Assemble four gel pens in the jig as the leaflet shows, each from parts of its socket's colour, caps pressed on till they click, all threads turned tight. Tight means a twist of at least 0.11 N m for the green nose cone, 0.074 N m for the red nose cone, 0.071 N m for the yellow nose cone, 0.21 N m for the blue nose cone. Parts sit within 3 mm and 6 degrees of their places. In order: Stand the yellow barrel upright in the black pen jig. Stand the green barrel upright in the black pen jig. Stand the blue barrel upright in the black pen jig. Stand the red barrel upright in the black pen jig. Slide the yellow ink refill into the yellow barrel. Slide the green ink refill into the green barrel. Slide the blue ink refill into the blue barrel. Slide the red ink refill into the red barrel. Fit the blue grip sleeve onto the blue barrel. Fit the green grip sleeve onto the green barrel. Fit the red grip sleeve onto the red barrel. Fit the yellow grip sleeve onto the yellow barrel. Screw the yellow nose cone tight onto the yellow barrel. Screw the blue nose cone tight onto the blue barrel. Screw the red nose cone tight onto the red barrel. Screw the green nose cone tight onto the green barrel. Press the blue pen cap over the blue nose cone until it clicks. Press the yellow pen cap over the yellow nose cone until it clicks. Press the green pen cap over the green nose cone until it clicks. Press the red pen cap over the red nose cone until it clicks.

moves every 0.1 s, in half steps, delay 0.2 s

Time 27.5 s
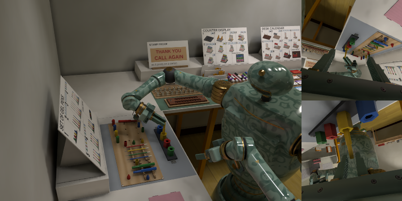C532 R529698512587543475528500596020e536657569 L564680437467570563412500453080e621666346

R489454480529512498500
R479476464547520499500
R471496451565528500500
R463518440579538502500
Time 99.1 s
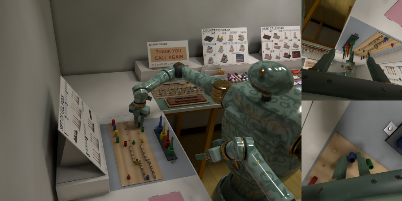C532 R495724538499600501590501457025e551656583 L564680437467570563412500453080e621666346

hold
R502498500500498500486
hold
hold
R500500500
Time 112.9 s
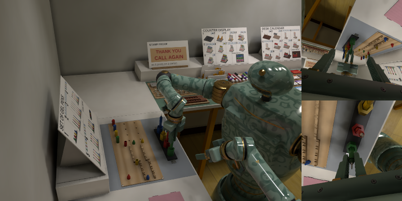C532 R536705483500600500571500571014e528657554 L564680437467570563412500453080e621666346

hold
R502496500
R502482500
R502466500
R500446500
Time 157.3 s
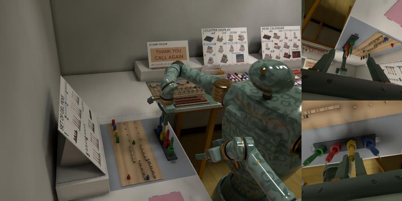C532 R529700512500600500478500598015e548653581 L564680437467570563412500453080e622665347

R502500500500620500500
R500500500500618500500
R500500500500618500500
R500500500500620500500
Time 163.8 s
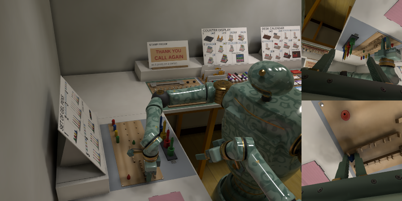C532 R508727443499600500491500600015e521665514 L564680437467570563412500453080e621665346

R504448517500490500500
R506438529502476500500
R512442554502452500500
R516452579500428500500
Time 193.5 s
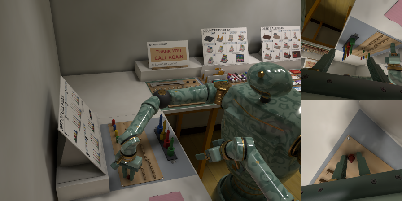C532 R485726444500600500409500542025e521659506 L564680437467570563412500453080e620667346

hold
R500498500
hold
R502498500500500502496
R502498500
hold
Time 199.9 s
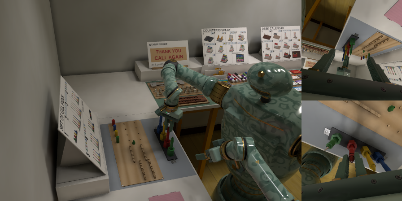C532 R533699497500600500426500568015e537646569 L564680437467570563412500453080e620667346

R502500500500624500500
R502500500500624500500
R500500500500624500500
R500500500500622500500
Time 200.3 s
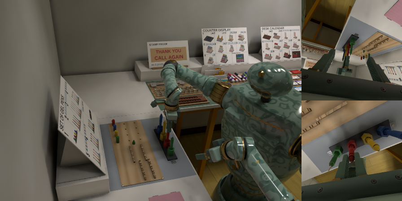C532 R533699497499600500506500600015e537647569 L564680437467570563412500453080e620667346

R500500500500622500500
R502500500500622500500
R502500500500624500500e500504502
R502500500500618500500
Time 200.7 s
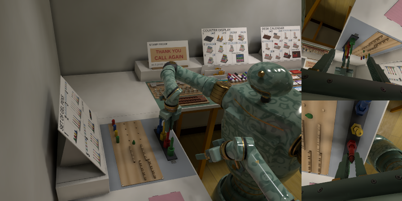C532 R533699497499600500581500558015e537649569 L564680437467570563412500453080e620667346

R500500500500598500500
R500500500500572500500
R500500500500538500500
hold
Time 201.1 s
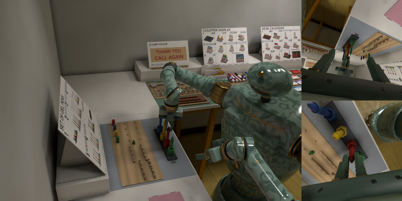C532 R533699497499600501599501485015e537650569 L564680437467570563412500453080e620667346

R502500500500502500500
hold
hold
R500500500500476500510
R500500500500448500509
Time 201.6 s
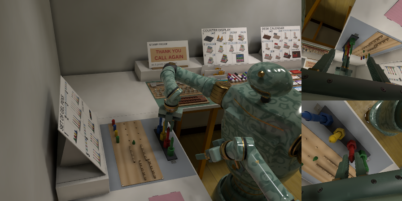C532 R533699497499600501597501474015e537651569 L564680437467570563412500453080e620667346

R502500500500416500500
R502498500500394500500e502486500
R500498500500382500500
R500498500500380500500
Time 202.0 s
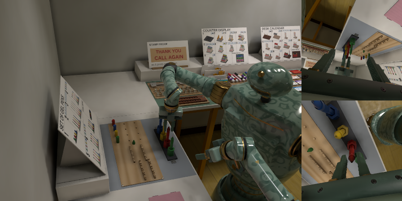C532 R533700497499600500600501508024e537651569 L564680437467570563412500453080e620667346

R502500500500380498500
R502500500500380500500
R500498500500378500500
R500498500500378500500
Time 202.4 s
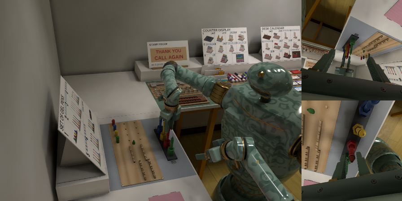C532 R533700497500600500559500581024e537649569 L564680437467570563412500453080e620667346

R500500500500380500500e502486502
R502500500500380500500
R502498500500380500500
R500498500500380500500
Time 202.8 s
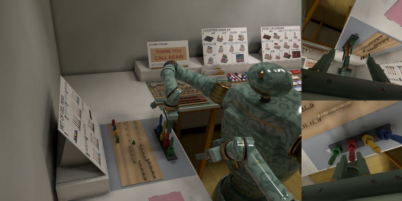C532 R532700497500600500475500597024e537647569 L564680437467570563412500453080e620667346

R500498500498380500500
R502500502498380500500
R502500502500380500500
R500500500500380500500e500488500
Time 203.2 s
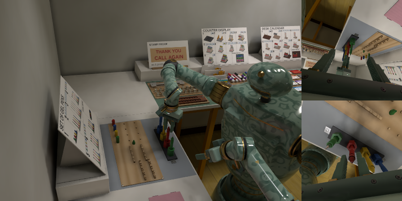C532 R532699497500600500410500543024e537646569 L564680437467570563412500453080e620667346

R500498500500380500500
R502498500500378500500
R502500500500380500500
R500500500500384500500
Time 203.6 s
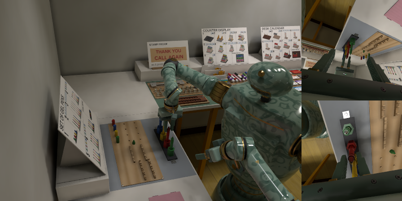C532 R532699497500600500409500459024e538644570 L564680437467570563412500453080e620666346

R500498500500404500500
R502498500500430500488
R502498500500462500500e502492500 Le498500500
hold
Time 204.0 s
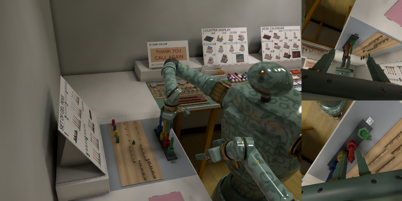C532 R533700497500600500467500406024e538644569 L564680437467570563412500453080e620667346

R500500500
R500500500500506500496
R500500500500526500500
R502500500500550500500
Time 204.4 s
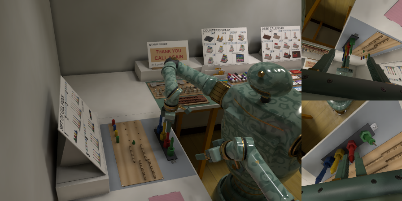C532 R533699497500600500483500401015e538643569 L564680437467570563412500453080e620667346

R502500500500582500500
R500500500500608500500
R500500500500620500500
R502500500500622500500e499502504
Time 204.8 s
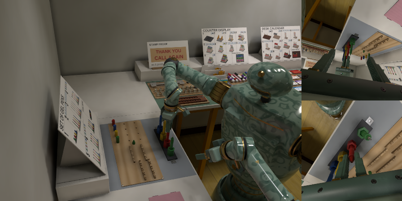C532 R533699497500600500450500413015e538643569 L564680437467570563412500453080e620667346

R502500500500622500500
R502500500500622500500
R502500500500622500500
R502500500500622500500
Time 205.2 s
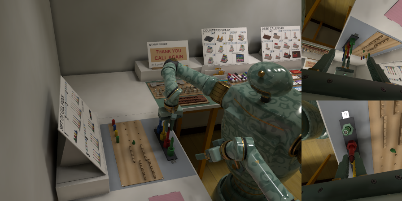C532 R533700497500600500402500482015e538645569 L564680437467570563412500453080e620666346

R502500500500622500500
R500500500500622500500e498504500
R500500500500622500500
R500500500500622500500
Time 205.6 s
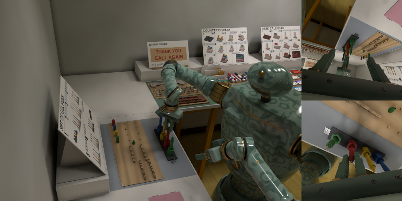C532 R533700497499600500424499565015e537647569 L564680437467570563412500453080e620667346

R502502500500622500500
R502502500500622500500e500504502
R502502500500622500500
R500502500500622500500
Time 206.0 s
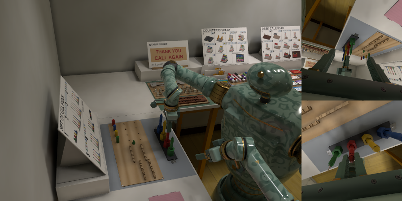C532 R533700497500600500503500600015e537648569 L564680437467570563412500453080e620667346

R500502500500622500500
R500502500498622500500e502504502
R500502500498622500500
R502502500500618500500
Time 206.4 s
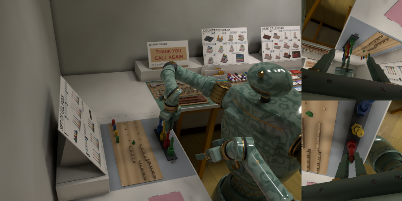C532 R533700497500600500579500561015e537650569 L564680437467570563412500453080e620667346

R502502500500596500500
R500502500500570500500
R500502500500538500500
R500502500500514500500
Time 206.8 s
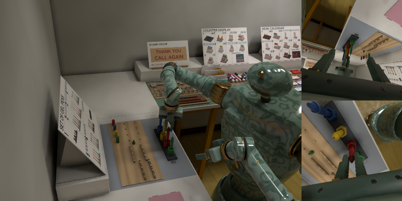C532 R533700497499600500599501485015e537651569 L564680437467570563412500453080e620667346

hold
hold
R502502500500478500510
R502502500500450500509
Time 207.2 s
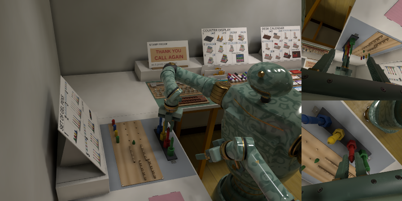C532 R533700497499600500595501468015e537651569 L564680437467570563412500453080e620667346

R500502500500418500500
R500498500500396500500e502488502
R500498500500386500500
R500498500500384500500
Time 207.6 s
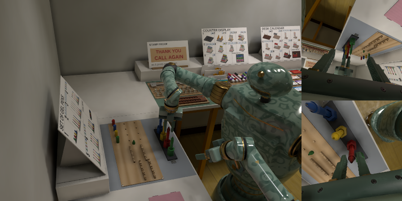C532 R533700497499600500600501500024e537651569 L564680437467570563412500453080e620667346

R502498500500384500500
R502498500500384500500
R502500500500384500500
R500500500500382500500e502488502
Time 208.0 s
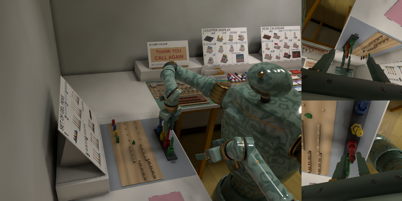C532 R533700497500600500567500574024e537649569 L564680437467570563412500453080e620667346

R500498500500382500500
R500498500500384500500
R502500500500384500500
R502498500498382500500
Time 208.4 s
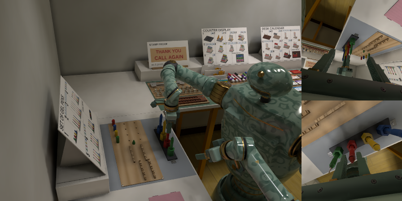C532 R533700497500600500489500599024e537647569 L564680437467570563412500453080e620667346

R502498500498384500500
R500498502500384500500e502488502
R500500500500384500500
R500498500500384500500
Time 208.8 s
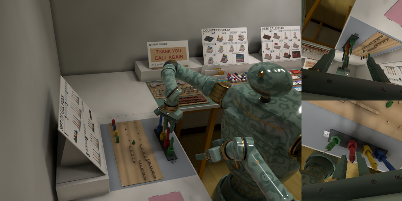C532 R533700497500600500418500557024e537647569 L564680437467570563412500453080e620667346

R502498500498382500500
R502498500498382500500
R502500500500384500500
R500500500500384502500e502488498 Le498500500
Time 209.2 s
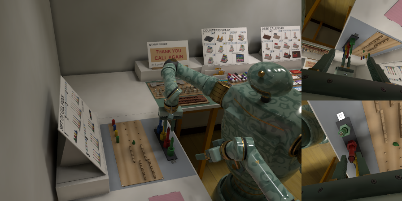C532 R533700497500600500403500477024e538645569 L564680437467570563412500453080e620667346

R500498500500384500500
R500498500500388500500
R502498502500408500500
R502500502500434500488
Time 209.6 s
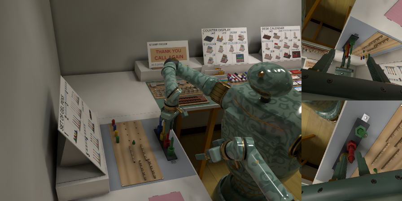C532 R533700497500600500453500412024e538643569 L564680437467570563412500453080e620667346

R500500500500464500500
hold
R500498500
R502498500500504500500
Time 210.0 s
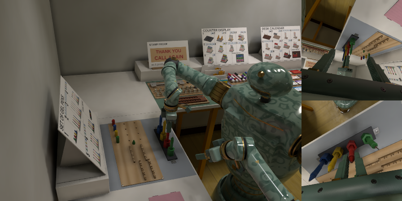C532 R533700497500600500502500400016e538643569 L564680437467570563412500453080e620667346

R502498500500524500496
R502500500500548500500
R500500500500578500500
R500500500500602500500e502502502
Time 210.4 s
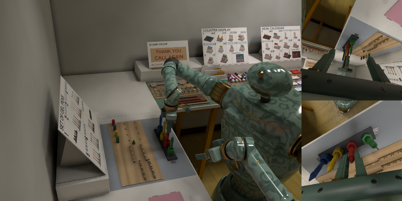C532 R533700497500600500496500400016e538643569 L564680437467570563412500453080e620667346

R500500500500614500500
R502500500500616500500
R502500500500616500500
R502500500500616500500
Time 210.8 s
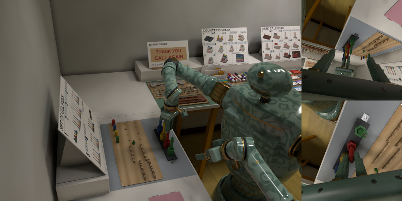C532 R533700497500600500434500424016e538644569 L564680437467570563412500453080e620667346

R502500500500616500500e500502502
R502500500500616500500
R502500500500618500500
R500500500500618500500
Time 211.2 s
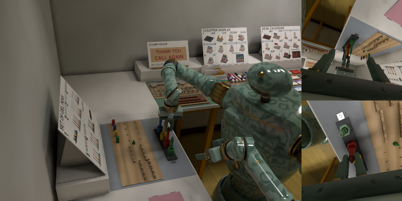C532 R533700497500600500400500499016e538645570 L564680437467570563412500453080e620667346

R500500500500616498500
R502500500500616500500
R502500500500616500500e500500500
R502500500500618500500
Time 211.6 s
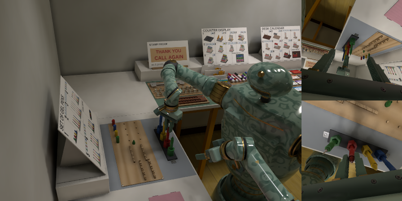C532 R533700497500600500433500574016e537647569 L564680437467570563412500453080e620667346

R500500500500618500500
R502500500500616500500
R502500500500616500500
R502500500500616500500
